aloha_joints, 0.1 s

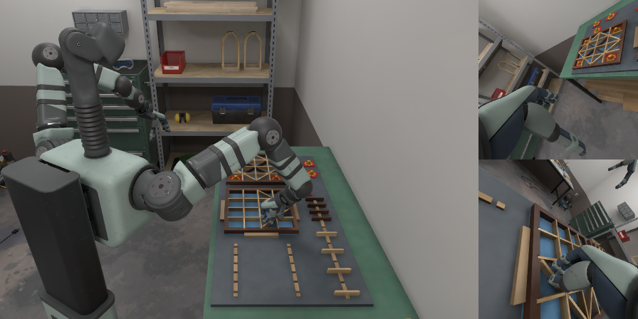R joints 121 26 -25 93 -51 -28 -90, 451 -323 37, 5 -2 -100, 21 98 0, 1, tips 13 32 105, 20 45 105, 6 45 106, -8 35 48. L joints 161 24 27 124 35 -4 -6, 482 184 253, 0 0 -100, -100 0 0, 81, tips 13 10 103, 18 -89 104, 3 -89 105, -11 -90 102. Torso joints 709. Base. Camera -457 -706 834, 76 43 -48, 49 -87 1
[2.814, 0.413, 0.472, 2.159, 0.618, -0.076, -0.104, 1.00, 0.013, 0.010, 0.103, 0.018, -0.089, 0.104, 0.003, -0.089, 0.105, -0.011, -0.090, 0.102, 2.108, 0.459, -0.434, 1.618, -0.889, -0.483, -1.577, 0.01, 0.013, 0.032, 0.105, 0.020, 0.045, 0.105, 0.006, 0.045, 0.106, -0.008, 0.035, 0.048, 0.709, 0.000, 0.000, 0.000]

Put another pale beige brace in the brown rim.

[2.813, 0.412, 0.473, 2.157, 0.618, -0.077, -0.104, 1.00, 0.013, 0.010, 0.103, 0.018, -0.089, 0.104, 0.003, -0.089, 0.105, -0.011, -0.090, 0.102, 2.083, 0.472, -0.421, 1.604, -0.893, -0.478, -1.584, 0.00, 0.015, 0.054, 0.095, 0.018, 0.036, 0.102, 0.005, 0.036, 0.101, -0.008, 0.036, 0.047, 0.708, 0.000, 0.000, 0.000]
